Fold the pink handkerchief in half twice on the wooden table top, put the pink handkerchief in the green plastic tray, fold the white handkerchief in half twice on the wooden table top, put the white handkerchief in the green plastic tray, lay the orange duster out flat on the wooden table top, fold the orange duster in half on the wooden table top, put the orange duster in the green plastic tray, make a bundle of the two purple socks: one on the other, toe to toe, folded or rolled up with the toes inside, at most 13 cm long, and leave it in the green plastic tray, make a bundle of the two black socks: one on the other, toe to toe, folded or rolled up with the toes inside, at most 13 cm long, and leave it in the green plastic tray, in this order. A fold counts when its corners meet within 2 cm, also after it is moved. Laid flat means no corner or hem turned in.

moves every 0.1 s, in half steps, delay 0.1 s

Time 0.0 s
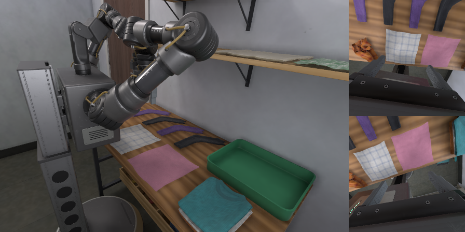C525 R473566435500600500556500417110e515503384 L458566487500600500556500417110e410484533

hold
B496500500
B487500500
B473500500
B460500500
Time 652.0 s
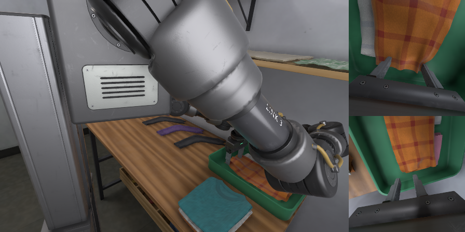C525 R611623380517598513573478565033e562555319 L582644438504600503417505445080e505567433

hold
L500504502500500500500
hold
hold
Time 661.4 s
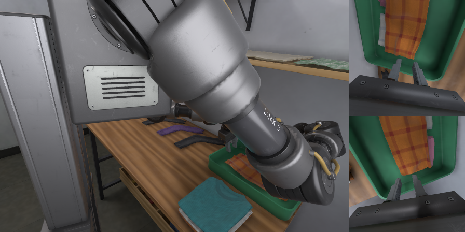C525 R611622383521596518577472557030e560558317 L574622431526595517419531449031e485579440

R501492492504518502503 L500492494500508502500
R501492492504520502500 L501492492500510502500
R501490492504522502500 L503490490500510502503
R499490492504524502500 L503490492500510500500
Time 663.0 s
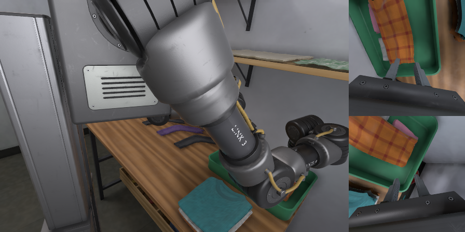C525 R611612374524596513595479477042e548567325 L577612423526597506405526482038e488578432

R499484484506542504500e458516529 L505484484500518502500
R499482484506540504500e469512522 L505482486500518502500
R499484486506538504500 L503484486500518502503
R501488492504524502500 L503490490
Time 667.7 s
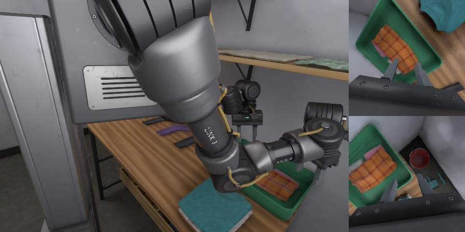C525 R611599363520598505526500403052e535571337 L580599412520598494407521529044e501571429

B500500510
B500500517
B500500523
L498500502 B500500529
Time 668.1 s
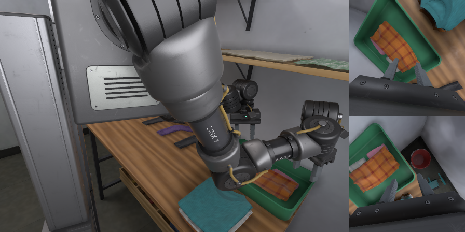C525 R611599368520598506529500404052e536571339 L578599416520598495406521526044e499571430

R500498504 B500500535
L498500502 B500500540
B500500546
B500500552
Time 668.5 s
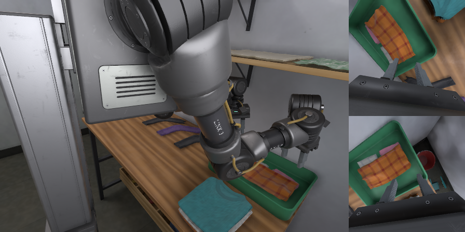C525 R609599384519598508539500408052e538571347 L572599429520598497403521516044e493571434

R498500502 B500500557
B500500562
B500500565
B500500570
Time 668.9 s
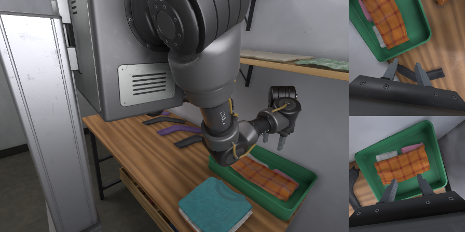C525 R601599414517598511556500417052e539571365 L557599450521598501402521497044e476571440

L498500502 B500500573
B500500577
B500500581
B500500582
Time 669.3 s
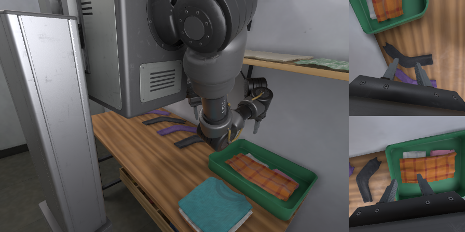C525 R589599441515598514571500429052e537571379 L538599468520598505405521478044e463571443

L500498500500498500500 B500500586
B500500587
B500500588
R498500500 L498500498 B500500590
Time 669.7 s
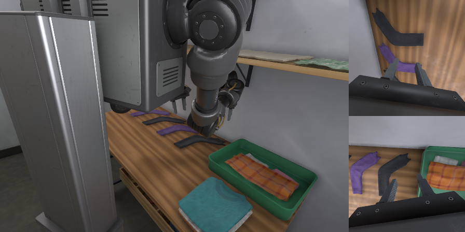C525 R565599472511598518586500449052e530571399 L509599486518598510413521455044e443571443

B500500589
B500500590
B500500589
B500500588
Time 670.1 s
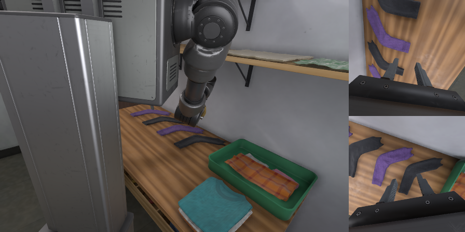C525 R533599497506598520596500472052e518571417 L475599496515598514428521434044e423571437

B500500588
R500498500 B500500584
B500500583
B500500581
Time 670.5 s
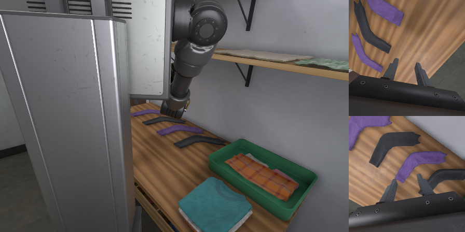C525 R497599512501598521600500497052e502571431 L441599497511598517446521418044e405571427

B500500578
B500500573
B500500570
B500500565
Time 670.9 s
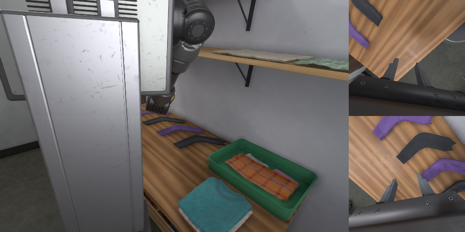C525 R462599518496598520598500519052e485571440 L411599490507598519466521408044e391571414

L502500500 B500500561
R502500500 B500500556
B500500550
B500500544
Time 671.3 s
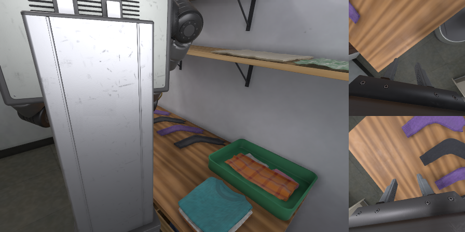C525 R435599517493598519593500536052e471571445 L390599481504598520482521404044e383571402

L502498500 B500500539
R502500500 B500500535
L502500500500502500500 B500500529
R502500500 L500500500 B500500522
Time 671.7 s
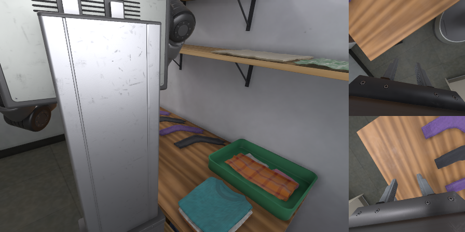C525 R418599514491598518589500546052e461571446 L377599473501598521493521402044e378571394

B500500515
R504500500 L502498502 B500500509
B501500504
B508500501
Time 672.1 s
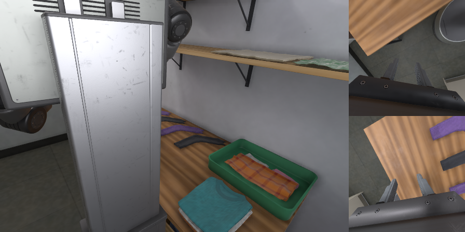C525 R413599513490598518587500550052e457571446 L373599470501598521496521402044e377571390

B519500499
B531500499
B542500499
B551500500
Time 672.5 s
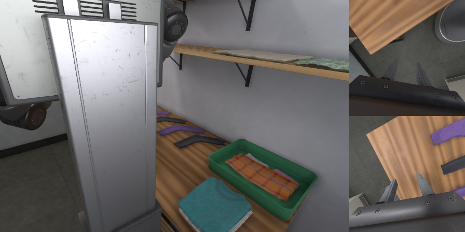C525 R407599521490598518587500550052e450571456 L367599479501598521496521402044e371571399

R498502504 L498504504 B559500500
B565500500
B567500500
B568500500
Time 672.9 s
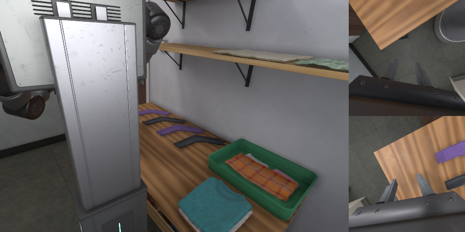C525 R393599540490598518587500550052e439571471 L354599498501598521496521402044e360571415

B567500500
B563500499
B559500500
B551500500
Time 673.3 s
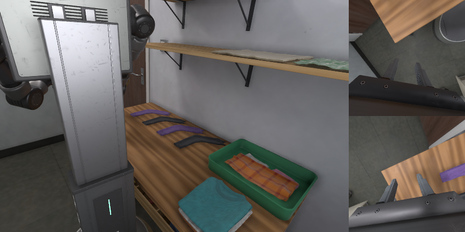C525 R378599563490598518587500549052e423571494 L338599521501598520496520402044e344571437

B541500500
B529500500
B519500500
B507500499
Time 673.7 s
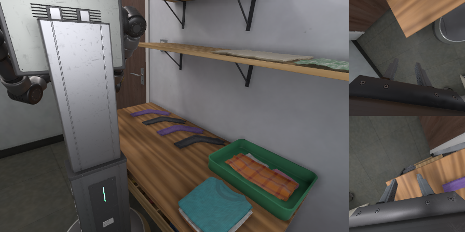C525 R368600576490598518587500550052e413571509 L329600534501598520496520402044e334571452

B501500492
B499500482
B500500470
R504502504 L502500504 B500500459
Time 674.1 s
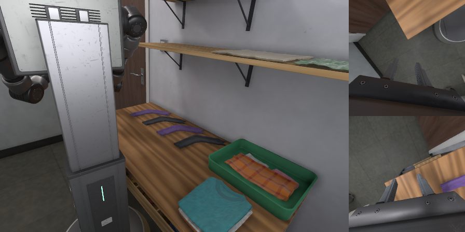C525 R373599577491598519588500547052e414571510 L332599536502598521493521402044e333571455

B500500448
L504500502 B500500439
B500500432
R504498496 B500500427
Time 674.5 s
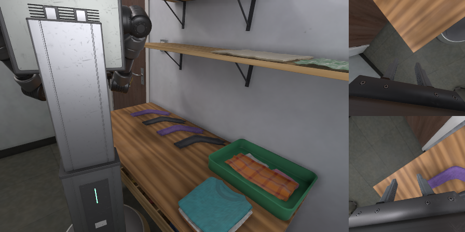C525 R397599582494598520595500532052e426571509 L351599548505598520478520405044e338571466

B500500421
R500500500500502500500 B500500419
B500500416
R502500500 L502500500 B500500419
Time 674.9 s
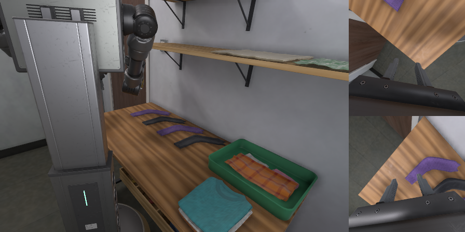C525 R434599580498598521600500509052e444571503 L380599558509598518456520412044e349571481

B500500421
B500500424
B500500429
B500500436
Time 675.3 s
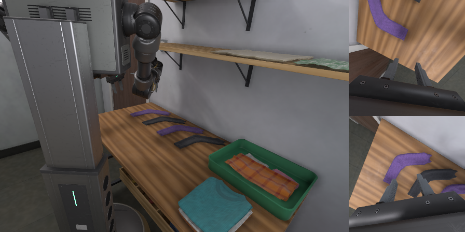C525 R468599570503598520599500487052e461571493 L411599561513598516438520424044e364570493

R498500500 B500500445
L498498500 B500500456
R496498500 B500500465
R496498502 L496500500 B500500477
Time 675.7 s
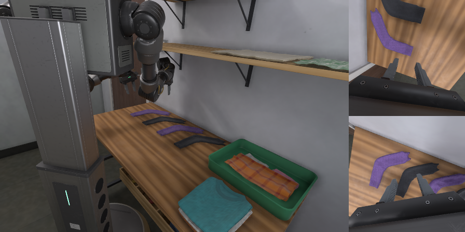C525 R489599560506598520596500472052e471571483 L431599559515598514427520435044e375570500

L496500500 B500500489
R496500502500498500500 L496500502
hold
L498500500
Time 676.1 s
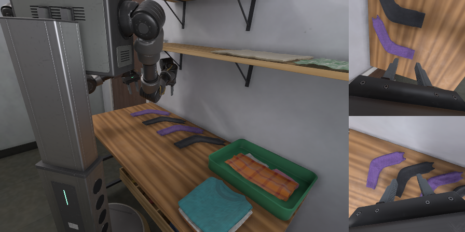C525 R493599558506598520595500469052e474571481 L435599559516598513425520437044e378571501

hold
hold
hold
hold
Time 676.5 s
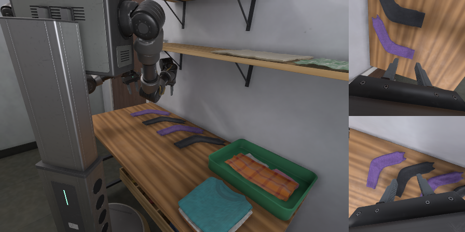C525 R493599558506598520595500470052e473571481 L435599558516598513425521437044e378571501

hold
R500506500 L500506500
R500518500e500518500 L500518500e500518500
R500536500e500536500 L500536500e500536500
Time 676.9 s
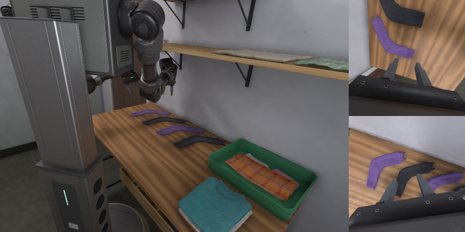C525 R493600558506598520595500470052e474572480 L435601558516598513425521437044e378572501

R500552500e502550498 L500552500e500550498
R500556502e504548496 L500554502e502548494
R500550500e502546498 L500550500e500546496
R500544498e500544500 L500544498e500544500
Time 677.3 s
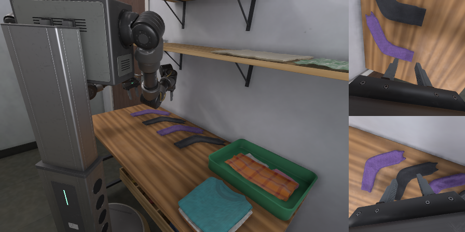C525 R493610558506598520595500470052e474580480 L435610559516598513425520437044e378579500

R498542498e498544500 L500542498e500544500
R498542500e498544500 L500542500e500544502
R500532502e494542506 L500532500e497542508
R500516500e494526506 L500518500e497528508
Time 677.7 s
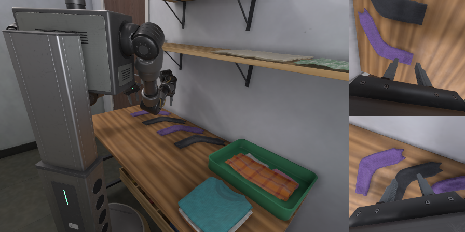C525 R492619558506598520595500470052e474588480 L435619558516598513425521437044e379588500

hold
hold
hold
hold
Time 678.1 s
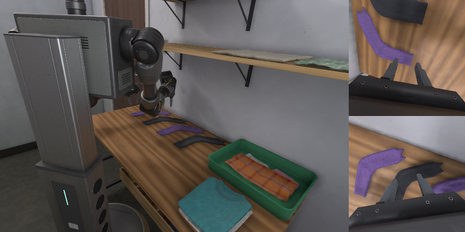C525 R492619558506598520595500470052e473592481 L435620558516598513425521437044e378591501

hold
R503506512500502500500 L496506504500500502500
R504510524502504500500 L492510507
R506514536504506500500 L489516511500498504500
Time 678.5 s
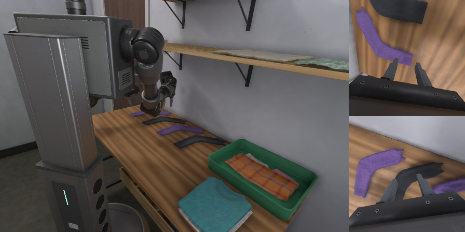C525 R493621560507598520595500468052e476591482 L434621559515598513425520437044e378591501

R505518540504506500500 L491520513500498506500
R507524545504508500500 L489526515499498508500
R507528547504510500500 L487530517499498508500
R507534545504510500500 L487536515501498508500
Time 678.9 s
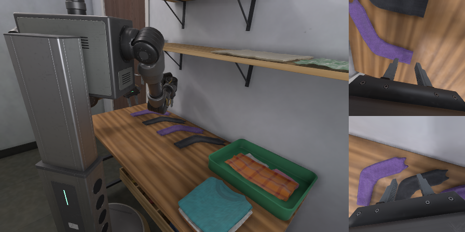C525 R494624568508597522593501464052e483589484 L432625562511599513425516436044e379591501

R507538543506510500500 L489540513501498508500
R506542536506512500500 L489544511501498510500
R504542528506512502500 L491542509499498510500
R501528516 L496528506
